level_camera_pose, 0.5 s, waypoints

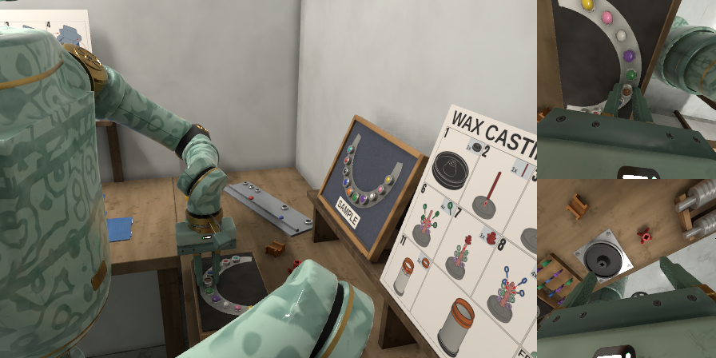R 35 432 253, 0 100 0, -6 0 -100, 110. L -118 522 717, 0 100 0, -97 -1 -25, 21. Base. Camera 1394, 0 39 92, 100 -1 0
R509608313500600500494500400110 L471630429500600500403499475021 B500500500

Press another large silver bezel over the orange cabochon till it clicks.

L471631430500600500403500476000 B500500499
